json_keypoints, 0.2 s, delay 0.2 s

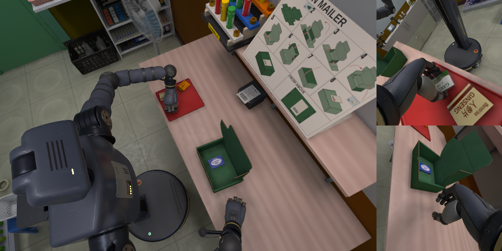R 470 -211 968, 18 -2 -98, 47 88 7, 29, tips 14 25 125, 21 69 125, 4 69 126, -13 70 122, -27 73 109. L 355 432 869, 0 0 -100, 41 91 -1, 49, tips 15 -12 125, 21 -76 126, 4 -77 125, -13 -77 122, -28 -56 109. Base. Camera 353 -186 1926, 6 40 -91, 95 -31 -7
{"right": {"points": [448.0, -208.4, 1086.3, 458.4, -232.4, 966.7, 481.4, -189.1, 970.1], "thumb": [14.5, 24.8, 124.6], "index": [21.0, 69.1, 125.2], "middle": [3.6, 68.9, 125.6], "ring": [-12.5, 69.9, 121.7], "little": [-27.0, 72.5, 109.4]}, "left": {"points": [355.6, 432.9, 988.5, 369.3, 464.0, 868.3, 341.1, 400.6, 868.7], "thumb": [14.9, -12.2, 124.5], "index": [21.0, -76.4, 125.9], "middle": [4.1, -76.8, 125.4], "ring": [-12.8, -76.7, 121.5], "little": [-27.6, -56.1, 109.1]}, "base": [0.0, 0.0, 0.000]}

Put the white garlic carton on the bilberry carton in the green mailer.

{"right": {"points": [448.7, -207.7, 1086.4, 458.7, -232.1, 966.7, 481.9, -188.3, 970.0], "thumb": [14.6, 24.6, 124.6], "index": [20.9, 69.6, 125.4], "middle": [3.7, 69.1, 125.6], "ring": [-12.6, 70.2, 121.7], "little": [-27.1, 72.3, 109.4]}, "left": {"points": [356.9, 430.4, 1012.0, 367.7, 453.6, 892.0, 347.2, 406.4, 892.0], "thumb": [15.9, -27.1, 123.4], "index": [21.2, -68.8, 124.8], "middle": [4.1, -72.8, 125.1], "ring": [-12.8, -75.7, 121.5], "little": [-27.7, -72.2, 109.1]}, "base": [-0.1, 0.0, 0.000]}
